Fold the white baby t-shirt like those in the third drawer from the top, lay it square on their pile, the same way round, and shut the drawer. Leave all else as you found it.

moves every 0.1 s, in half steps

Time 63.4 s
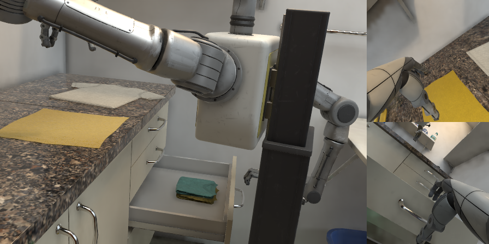C517 R582665588424564512437423510088t508486631i525589615m505591620r486584614e646570570 L427525506500600500599500488104t509510633i525388635m506387635r489387631e425493423

R501466499e499466501 Le494484497
R501464499e500464500 L501500499e494480497
R500460500e500462500 Le494480497
R500458500e500460500 Le493480499
R501456499e500456500 Le493480499
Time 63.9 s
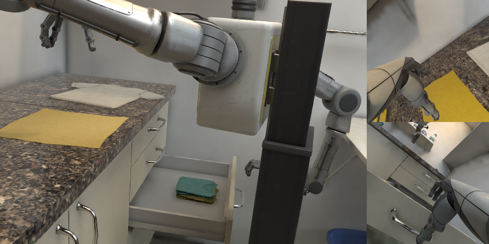C517 R582655588424564512437423510088t508486631i525589615m505591620r486584614e646560570 L427525506500600500599500488104t509510633i525388635m506387635r489387631e424488422

R501456499e500456500 Le493478499
R500454500e500456500 Le494478497
R500454500e500454500 Le496478499
R501454499e500454500 Le494480500
R501454499e500454500 Le494480500
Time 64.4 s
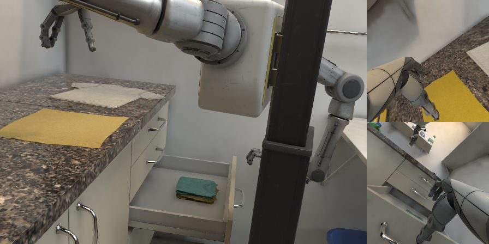C517 R582643588424564512437423510088t508486631i525589615m505591620r486584614e646548570 L427525506500600500599500488104t509510633i525388635m506387635r489387631e422482422

R500454500e500456500 Le494480500
R500456500e500458500 Le494480500
R501458499e500460500 Le496480501
R501460499e500462500 Le496482501
R501464499e497464500 Le496484501
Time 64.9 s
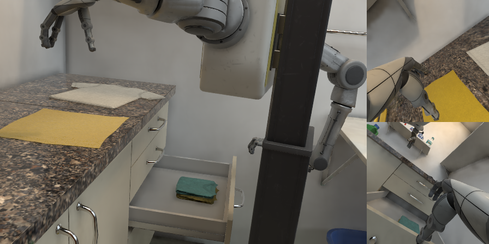C517 R582632588424564512437423510088t508486631i525589615m505591620r486584614e647536570 L427525506500600500599500489104t509510633i525388635m506387635r489387631e421477422

R500466500e497466500 L501498499e496484501
R500468500e499470499 Le497486500
R500472500e500474500 Le497488500
R501476499e500476500 Le499490501
R501480499e500480500 L501496499
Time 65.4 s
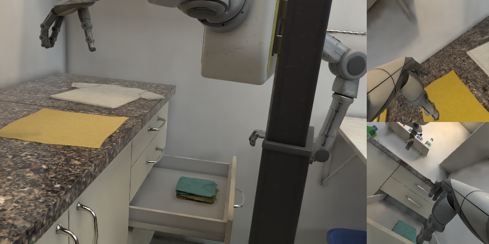C517 R582624588424564512437423510088t508486631i525589615m505591620r486584614e646528570 L427525506500600500599500489104t509510633i525388635m506387635r489387631e420473423

R501484499e500486500
R500488500
hold
hold
hold
R501498499
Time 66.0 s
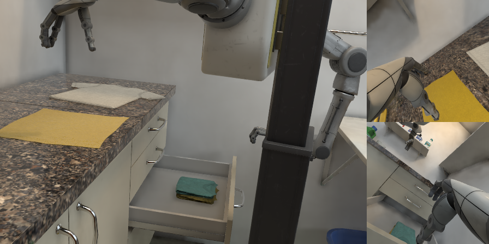C517 R582621588424564512437423510088t508486631i525589615m505591620r486584614e646526570 L427525506500600500599500488104t509510633i525388635m506387635r489387631e420472423

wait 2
Ri500501502
Rt500501500i498505510m500491497r500496499
Rt500502501i495514518m500474488r500481492
Rt500503502i493516517m501462476r502466475
Ri494516508m502468466r503467467
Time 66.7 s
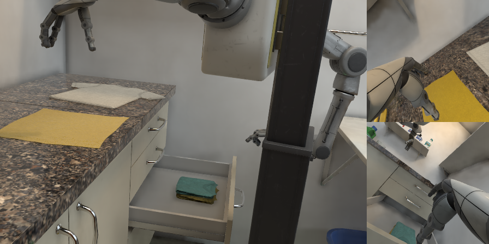C517 R582621588424564512437423510078t508488632i519606635m505559602r487557598e646526570 L427525506500600500599500488104t509510633i525388635m506387635r489387631e420472423

Rt500503501r503479467
Rm501494486
Rm500498495
Rr500499497
R499496501t501503501i500493501
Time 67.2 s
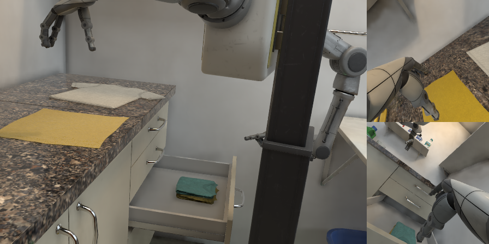C517 R582621588424564512437423510073t509490633i517612634m507547581r489544572e646526570 L427525506500600500599500489104t509510633i525388635m506387635r489387631e420472423

R492494506499500499500t501506501i500489501
R480488511499500496500t502509501i500488501
R469480520499500493500t502511500i500489500
R456472527499500490500t502509500i500490500
R445466533499500487500t501509500i499489500
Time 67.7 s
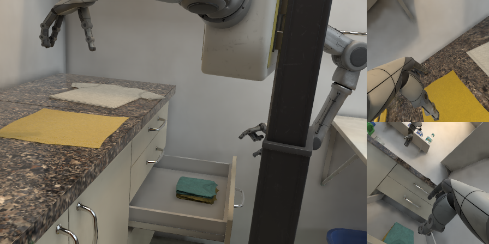C517 R574617593428568511432427511050t511504634i517593635m507547581r489543571e648521572 L427525506500600500599500489104t509510633i525388635m506387635r489387631e420472423

R442462536499500487500t501509500i499489500
R441460534499500487500t502510500i500489500
R442458533499498487500t501509500i500489500
R444456534499496487500t501509500i500494500e503464542
R444454534499494487500t501509500i500494500e496452578
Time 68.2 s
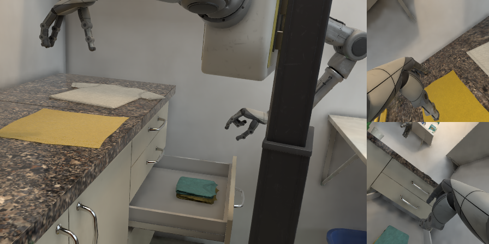C517 R558607602437577509424436510029t513518634i516579636m507547580r489543571e650512579 L427525506500600500599500489104t509510633i525388635m506387635r489387631e420472423

R444454531499490487500t501508500i500496500e486448599
R442454530500488489500t501508500e479448600
R442452530500488489500t500505499i501491498m500500499r500500499e471444603
R445450530500488489500t500499500i500499500m500500499r501500500e459438609
R445448527501486487500t500501500m500500501r501500500e441426622
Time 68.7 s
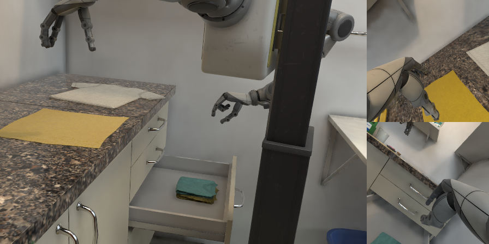C517 R543595610446584501416446502019t514525634i517572635m507547579r490543571e643498606 L427525506500600500599500488104t509510633i525388635m506387635r489387631e420472423

R448448524500486489500t500506499i500497499m500500499r500500499e424418625
R453454519500488489500t500502500i499501500m500500501r499500500e407416619 Le500500500
R465462516500492492500e410426596
R476474510500496494500m500500501r500500501e432450562
R487484504500498497500i500501500e456472536
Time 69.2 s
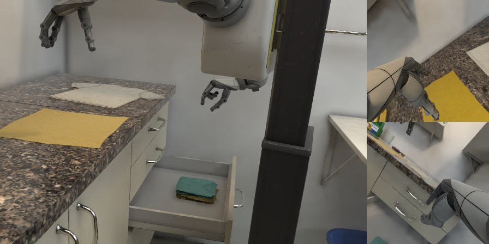C517 R533585615453588497412453495018t515527634i516574635m507547580r489543571e622478633 L426525506500600500599500488104t509510633i525388635m506387635r489387631e420472423

hold
hold
hold
hold
R501494499 L500496497
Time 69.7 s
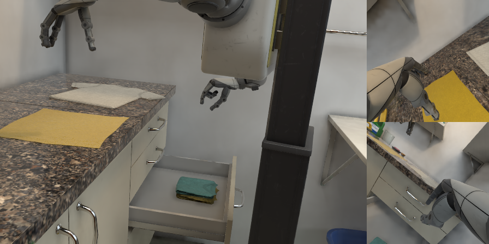C517 R533585615453588497412453495018t515527634i516574635m507547580r489543571e619477635 L427525506500600500599500489104t509510633i525388635m506387635r489387631e420472423

R501482499e499482501 L500484497e500484500
R500466497e499468501 L503466497e500466500
R501454496e490452507 L503454497e500458500
R503452497e475444517 L503452497e500458500
R501456499e484452510 L500456497e500460500
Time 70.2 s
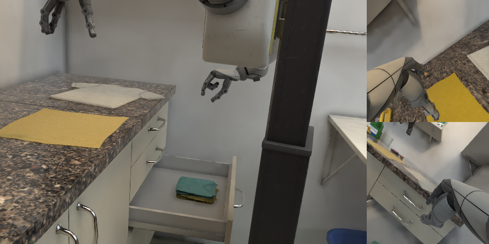C517 R533575615453588497412453495018t515527634i516574635m507547580r489543571e616467637 L427515506500600500599500488104t509510633i525388635m506387635r489387631e420464423

R499470499e521480487 L500470497e500468500
Re527498482 Le497484500
R503496497
hold
hold
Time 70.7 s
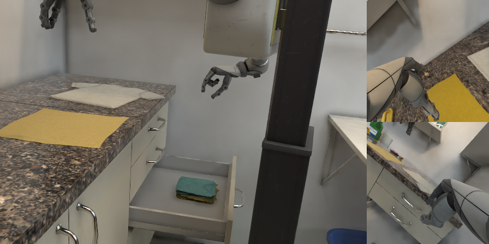C517 R533573615453588497412453495018t515527634i516574635m507547580r489543571e619465635 L427512506500600500599500488104t509510633i525388635m506387635r489387631e420460423

hold
hold
Li498500500m499510500r500504501
Li495500500m499537491r499525499
Li493500500m499559467r499561478
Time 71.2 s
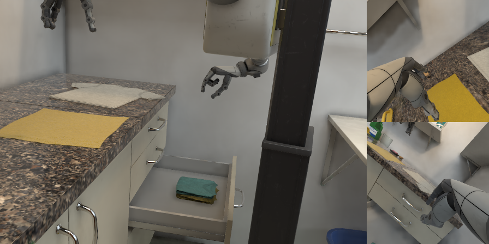C517 R533573615453588497412453495018t515527634i516574635m507547580r489543571e619465635 L427512506500600500599500488094t509510633i522388635m506413631r488403632e420460423

Li494500500m501551450r500563450
Li496500500m501527460r502540444
Lm501507477r502511462
Lm500501491r501499487
Lm500501495r500500496
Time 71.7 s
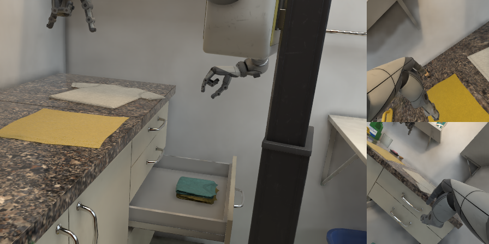C517 R533573615453588497412453495018t515527634i516574635m507547580r489543571e619465635 L427512506500600500599500489073t509510633i516389635m506452581r489456573e420460423

R500498497 Lt501496501i500503501
R494496497500498500500 L503500500500502500500t501492501i500506501
R486496497500498503500 L506504506499506501500t502490500i500509500r500500499
R473494499500496506500 L509508514497512506500t502490500i500510500
R462492499499494510500 L511512520496516507500t502490500i500509500
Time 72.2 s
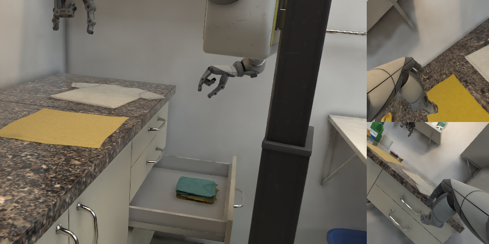C517 R528572615450587495414450493018t515527634i516574635m507547580r489543571e619466635 L428513508498600498598502482055t511498634i517401636m506453580r489457571e419460425

R455490497497494511500 L514514525496518507500t502490500i500510500
R452488497499492513500 L516518527496520507500t502489500i500511500
R449488497499492513500 L516518527497520508500t502489500i500510499
R450490496499492513500 L516518527497520508500t502490500i500509500
R453490496499492513500 L516518527497520508500t502491500i500509500
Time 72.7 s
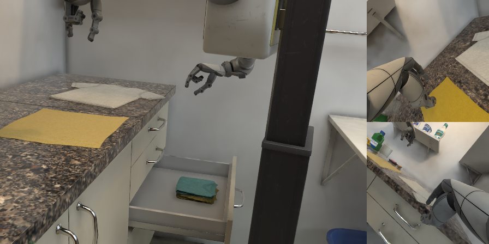C517 R514569614442581490420441488018t515527634i516574635m507547580r489543571e618475636 L431519516490599495593508465031t513482634i517416635m506453580r489457571e416462434

R458490497499492513500 L514520525494522509500t501492500i499510500
R459492496499492513500 L514520525494522509500t501493500i500505500
R465494496497494514500 L514520525496520507500t501494500i500505500
R469494494497494514500 L516520524497520508500t500497499i501507499r500500499
R473496493500492511500 L516520524497522508500t500502500i500501500r501500500
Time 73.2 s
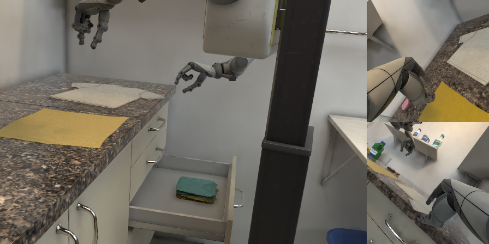C517 R504568613433573484429431484018t515527634i516574635m507547580r489543571e614485638 L434524524481598493584513447017t515473634i517427635m507453580r489457571e415465443

R476496493507494504500 L514520523496522510500t500500501i500501500r500500501
R479496493511496497500 L514522523494520509500t500494499i500506499r500500499
R482496493513496493500 L514522523496520507500t500501500i499500500r499500500
R482496493514496491500 L513522521496520507500t500499500
R482496493514498491500e513520487 L514522520497522508500t500502501r500500501
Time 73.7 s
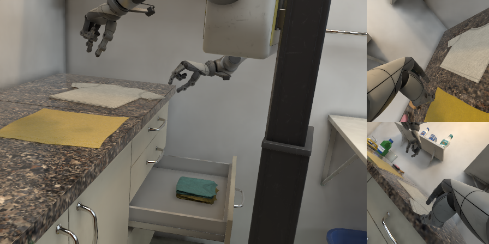C517 R498568612437577490427436474018t515527634i516574635m507547580r489543571e614489637 L437531531472596493571515431017t515473634i516427635m507453580r489457571e414467450

R482496487514496491500e525546469 L514524520497522508500i500499500
R479496485514496491500e555610419 L514524520496520507500
R486494489514496491500e563646377 L514524520494520509500
R494494494514496491500e536624392 L514522520496522510500
R491496494516496490500e505586432 L513522521497522508500
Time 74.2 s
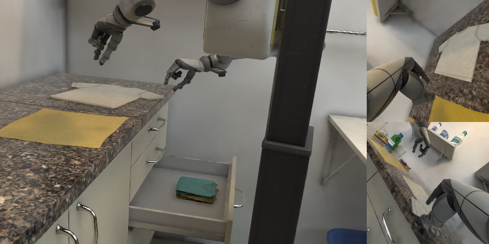C517 R494567610443582497424446464018t515527634i516574635m507547580r489543571e625514617 L440537537463593495554517418017t515473634i517426635m507453580r489457572e414470456

R486498494516498490500e490562459 L511526520496520507500
R484500493514498491500e486552469 L510526518496520507500
R489498492514496491500 L513526518496522507500
R490496490514496491500 L513524518496522507500
R490496490514498491500 L514524517497520508500
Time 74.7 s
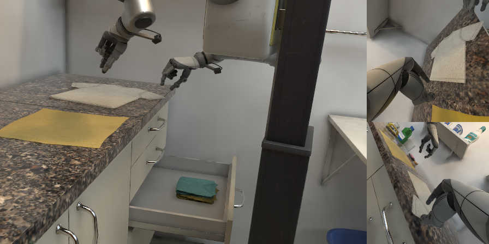C517 R491567609450586507421458455018t515527634i516574635m507547580r489543571e622527609 L442544543456590498536516408017t515473634i517426635m507453580r489457572e415472462

R490498490514498491500 L513526516496520510500
R489498492514496491500 L510526516494522509500
R489498492514496491500 L511526517496522507500
R489496489514496491500 L510526516496520507500
R489496489514496491500e475518509 L511526514496520507500
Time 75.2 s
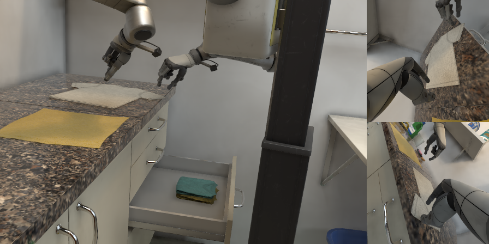C517 R488567608457588517420471448018t515527634i516574635m507547580r489543571e616534607 L444552548449586503517513402017t515473634i517426635m507453580r489457572e416475467

R490498490514498491500e476492538 L511526514496522507500
R491498492514498491500e478466565 L511526514496522507500
R490498490514496491500e473460572 L510526516497522508500
R490498490513496493500e469464562 L511526514496520507500
R493498490510496493500e472472548 L509522508496516507500
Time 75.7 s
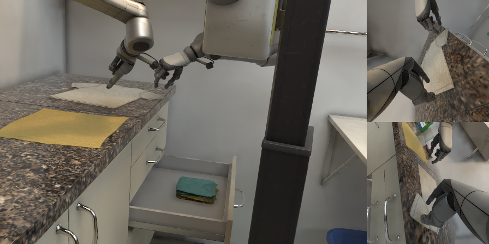C517 R485567606463589528419484443018t515527634i516574635m507547580r489543571e610528621 L447559553444583509497509400017t515473634i517426635m507453580r489457572e416476471

R494498492508496494500e475476540 L513516510499514504500e501556479
R494498492507498496500e476478535 L513514510500512503500e511650415
R493498490508498494500e470478538 L506518506499512504500e541716380
R491498489510498493500e463472545 L497522500496514507500e569710388
R491498489511496494500e458466551 L499526501497516508500e561638433
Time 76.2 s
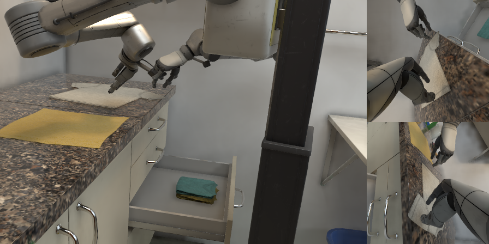C517 R483567605467588534420493440018t515527634i516574635m507547580r489543571e602522631 L448564555442581513485505401017t515473634i517426635m507453580r489457572e424513453

R490498490513496493500e448462555 L506530508497518508500e532562473
R491504494511498491500e444466551 L510532513497520508500e506510497
R490514493507498496500e462488527 L507528510499516504500e494492506
R491524492 L506524506499512501500e492488506
R496520490 L504514501499510504500e489480511
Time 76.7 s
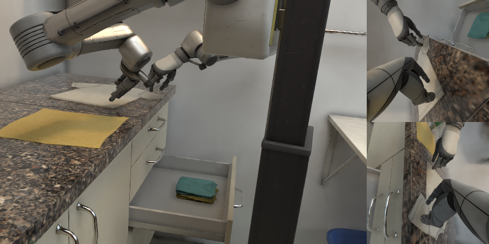C517 R481571603470587540421501439018t515527634i516574635m507547580r489543571e592518639 L450572559441578520471502404017t515473634i517426635m507453580r489457572e427519451

R499512493 L503508500497510506500e486472514
hold
hold
hold
hold
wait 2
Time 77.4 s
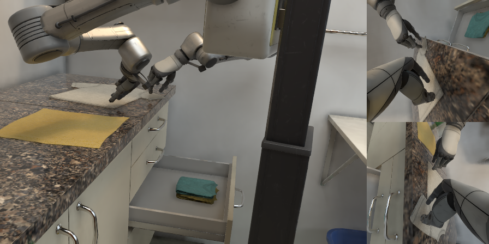C517 R481572603470587540421500439018t515527634i516574635m507547580r489543571e592519638 L450572559440577521467500405017t515473634i517426635m507453580r489457572e426516453

L503496494
hold
L503498497
hold
hold
R500500497 L501500499501502499500e494490503
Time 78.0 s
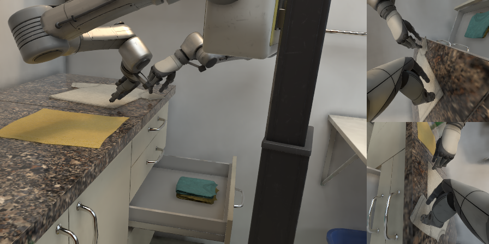C517 R481572603470587540421500439018t515527634i516574635m507547580r489543571e592519638 L450572559440577521467500406017t515473634i517426635m507453580r489457572e426516453

R501502496499500501500 L501502499501502496500e492484506
R503504497 L500504500501500493500e490480507
R501506499497500503500 L501506499500500492500e490478507
R501508499 L499506499500500489500e489474506
R503508497499502504500 L499506499500500489500
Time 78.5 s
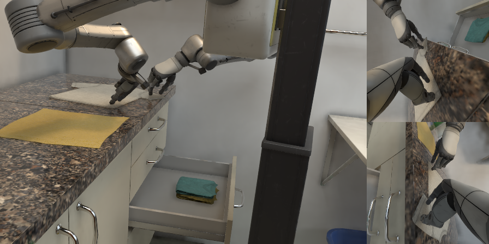C517 R481574603468587538421498439018t515527634i516574635m507547580r489543571e593520637 L450574559446581522467503406017t515473634i517426635m507453580r489457572e423511454

R503506497 L500506500499500490500e490478507
R501502496499500501500 L500504500500502494500e490476510
Le493482507
R501500499
hold
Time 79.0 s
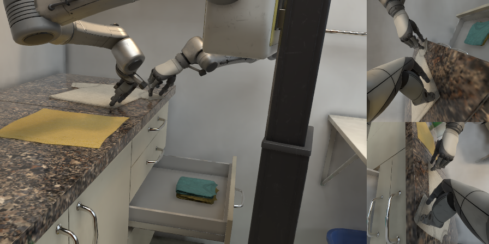C517 R481575603467587537421496439018t515527634i516574635m507547580r489543571e595521636 L450575560449583522466504406017t515473634i517426635m507453580r489457572e422507455

hold
hold
R500500497
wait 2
R503500497
R503502497
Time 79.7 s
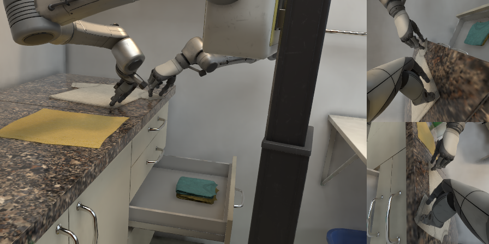C517 R481576603467587537421496439018t515527634i516574635m507547580r489543571e595522636 L450575560449583522466504406017t515473634i517426635m507453580r489457572e422507455

R500504497
R500504497
R501502499
R501502499
R501504499
hold
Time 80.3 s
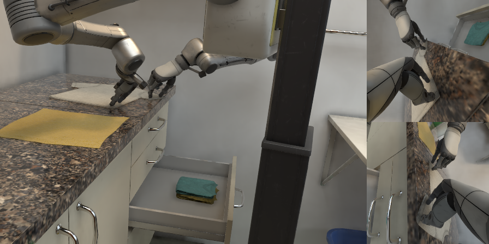C517 R481577603467587537421496439018t515526634i516574635m507547580r489543571e595522635 L450575560449583522466504406017t515473634i517426635m507453580r489457572e422507455

hold
Rt501503500i500497500
Rt501505500i500496500
Ri500496500
Rt501505500i500495500
Rt501506500i500495500
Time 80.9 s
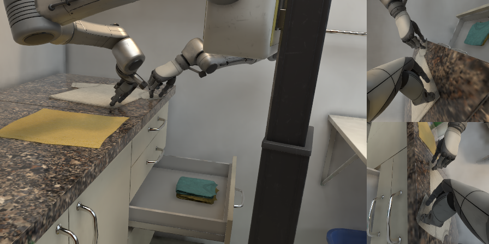C517 R481577603467587538421497439014t515528635i517569635m507547580r489543571e595522635 L450575560449583522466504406017t515473634i517426635m507453580r489457572e422507455

Ri500495500
Rt501507500i500495500
Rt501508499i500495500
Rt502509499i501495500
Rt502510499i501494500
